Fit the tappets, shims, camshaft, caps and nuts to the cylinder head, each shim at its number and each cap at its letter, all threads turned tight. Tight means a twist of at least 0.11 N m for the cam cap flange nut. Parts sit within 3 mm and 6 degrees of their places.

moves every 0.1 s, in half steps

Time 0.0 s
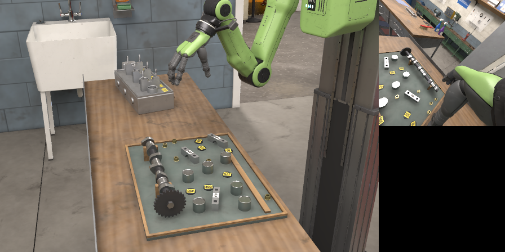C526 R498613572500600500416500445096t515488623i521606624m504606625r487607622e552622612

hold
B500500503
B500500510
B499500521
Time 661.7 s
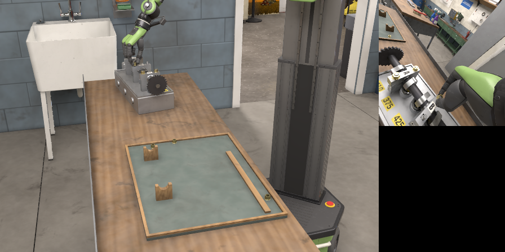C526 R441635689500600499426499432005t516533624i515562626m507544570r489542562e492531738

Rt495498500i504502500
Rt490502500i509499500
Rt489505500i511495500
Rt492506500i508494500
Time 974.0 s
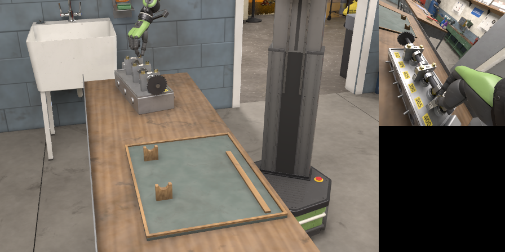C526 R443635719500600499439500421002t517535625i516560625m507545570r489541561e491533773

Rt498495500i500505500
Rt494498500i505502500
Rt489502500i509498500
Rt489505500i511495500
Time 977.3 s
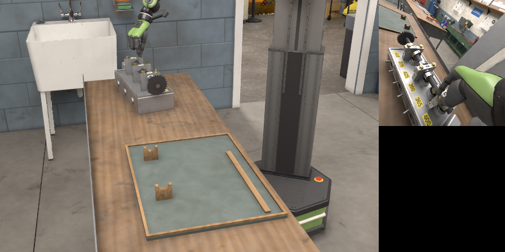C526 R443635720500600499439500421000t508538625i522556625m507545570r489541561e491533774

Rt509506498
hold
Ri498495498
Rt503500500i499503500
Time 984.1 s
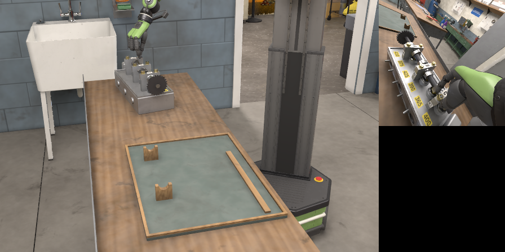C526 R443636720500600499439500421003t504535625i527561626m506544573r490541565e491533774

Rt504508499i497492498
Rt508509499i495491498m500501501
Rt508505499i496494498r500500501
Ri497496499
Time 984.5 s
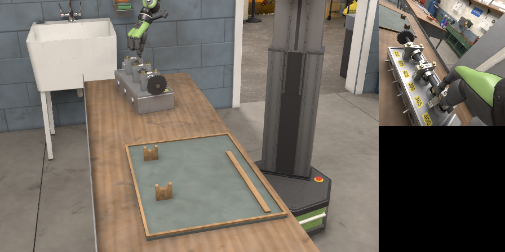C526 R443636720500600499439500421000t506540625i525555625m506545574r490541566e491533774

Rt507504499m500500501
Rt508505499i497496499
Rt508505498i496496498
Rt509506498i495496498
Rt509506498
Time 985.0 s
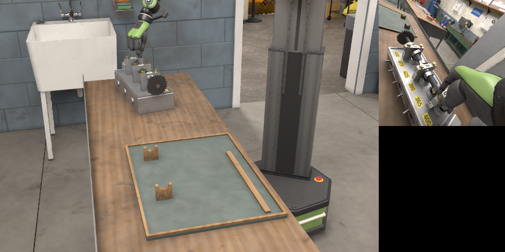C526 R443636720500600499439500421000t508538624i520558626m506545575r490541567e491533774

Rt509507498i496494498r500500501
Rt510507498
Rt507498500i497502500
Rt507496500i499505500
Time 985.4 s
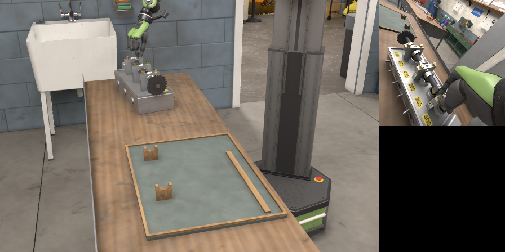C526 R443636720500600499439500421002t512536625i516560626m506545575r490541567e491533774

Rt505495500i499506500
Rt498496500i502504500
Rt492499500i507501500
Rt488504500i511497500
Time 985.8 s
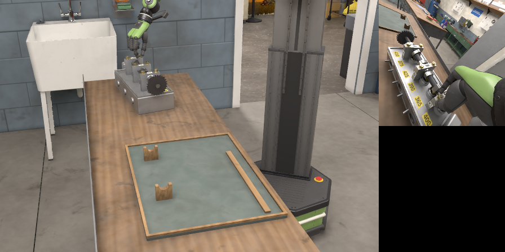C526 R443636720500600499439500421009t515531624i517565626m506545575r490541567e491533774

Rt488506500i511494500
Rt494507500i506494500
Rt501508500i499492499
Rt507509499i495491498
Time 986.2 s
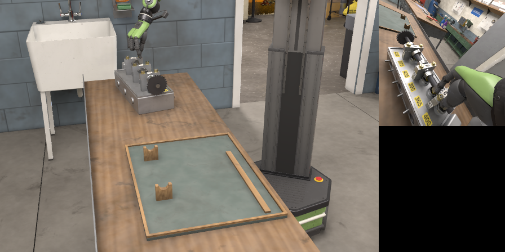C526 R443636720500600499439500421000t503538625i528558626m506545575r490541567e491533774

Rt508509499i495491498
Rt508505499i497496499
hold
Rt508504499i497497498
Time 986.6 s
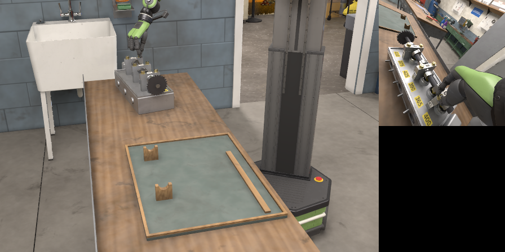C526 R443636720500600499439500421000t506540625i524555626m506545575r490541567e491533774

Rt508505498i496497498
Rt509505498i496497498
Ri496496498
Rt509507498i496495498
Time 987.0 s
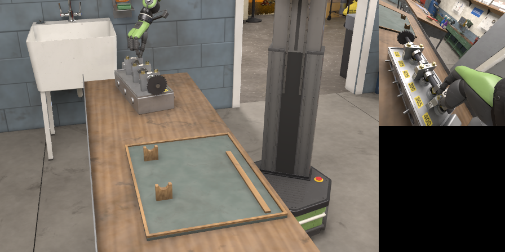C526 R443636720500600499439500421000t509537625i521558626m506545575r490541567e491533774

Rt509507498
hold
Rt506497500i498504500
Rt505495500i498506500
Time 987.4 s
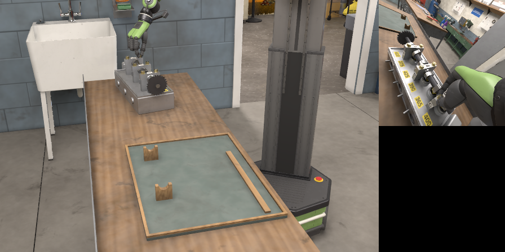C526 R443636720500600499439500421001t513536625i517559626m506545575r490541567e491533774

Rt500495500i500506500
Rt494497500i504503500
Rt489501500i509499500
Rt487505500i511495500
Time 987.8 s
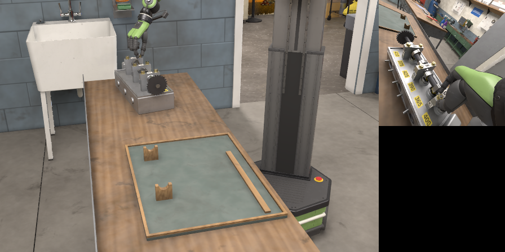C526 R443636720500600499439500421008t513532625i518565626m506545575r490541567e491533774

Rt491507500i508493500
Rt498508499i502493499
Rt505509499i497491499
Rt508509499i495491498
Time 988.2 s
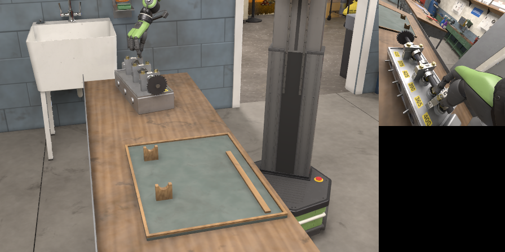C526 R443636720500600499439500421000t504540624i526556625m506545575r490541567e491533774

Rt508505500i496495499
hold
Rt508504499
Rt508505498i497497498
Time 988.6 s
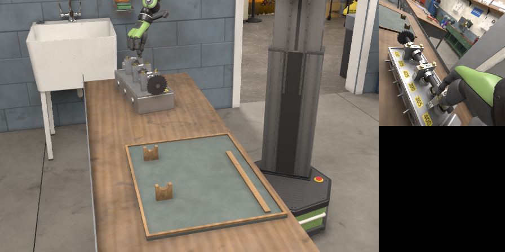C526 R443636720500600499439500421000t507539625i523556626m506545575r490541567e491533774

Rt509505498i496497498
Rt509506498i496496498
Rt509506498i496495498
Rt509507498i496494498
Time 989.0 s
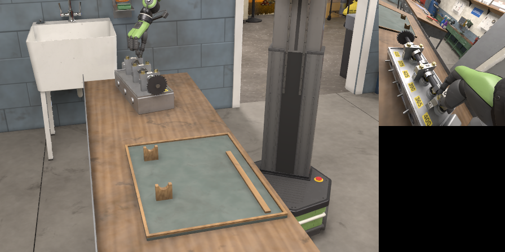C526 R443636720500600499439500421000t510537625i519558626m506545575r490541567e491533774

hold
Rt506506498i499495498
Rt506501499i499500499
Rt506496500i499505500
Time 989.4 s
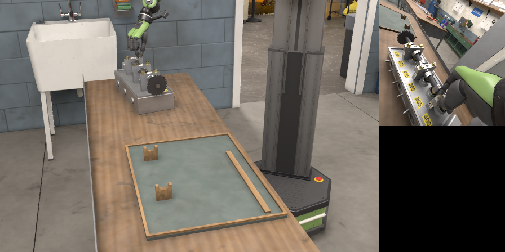C526 R443636720500600499439500421002t512536624i516560626m506545575r490541567e491533774

Rt505495500i499506500
hold
Rt499498500i500502500
Rt499499500i501501500
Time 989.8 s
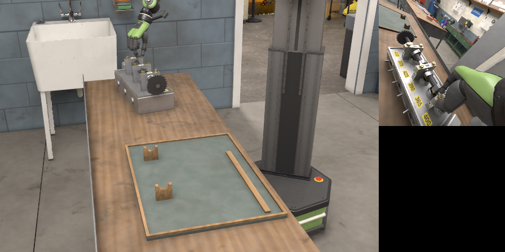C526 R443636720500600499439500421009t516531624i516565626m506545575r490541567e491533774

Rt500499500i500500499
Ri500499500
Rt499499500i499499500m500499499r500499499
Rt499499500
R501498498
R501488498e500490503
R502474501e500476503
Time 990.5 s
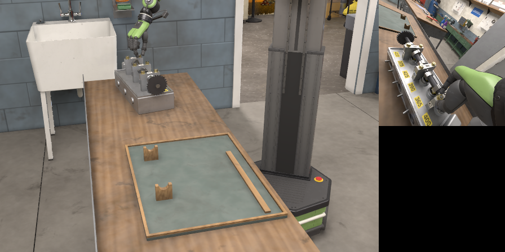C526 R443635720500600499439500421009t515530624i515564625m506544574r490540566e491533774

R502466501e500468503
R502472501e500474503
hold
hold
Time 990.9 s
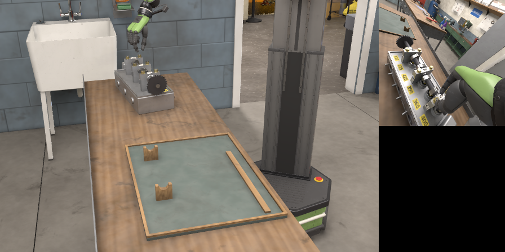C526 R443630720500600499439499421009t515530624i515564625m506544574r490540566e491527774

hold
hold
hold
B501500498
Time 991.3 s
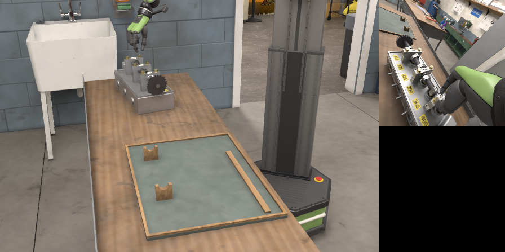C526 R443630720500600499439500421009t515530624i515564625m506544574r490540566e491527774

B508500489
B521499472
R498502499 B535499453
B544498442
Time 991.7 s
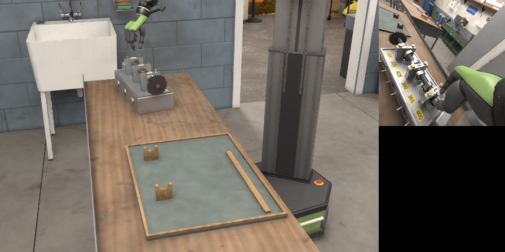C526 R440630725500600499435499424009t515530624i515564625m506544574r490540566e490527776

R495504496 B547497438
B545497439
B538498450
B527499465
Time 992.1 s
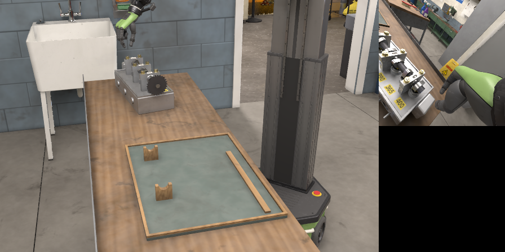C526 R427630741500600500421500438009t515530624i515564625m506544574r490540566e487528782

R504496501 B513500483
R504496498
R504496498
hold
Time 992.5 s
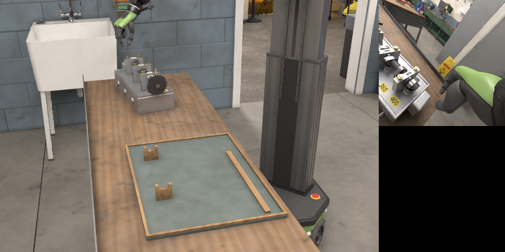C526 R425630744500600500419500441009t515530624i515564625m506544574r490540566e486527782

hold
hold
hold
hold
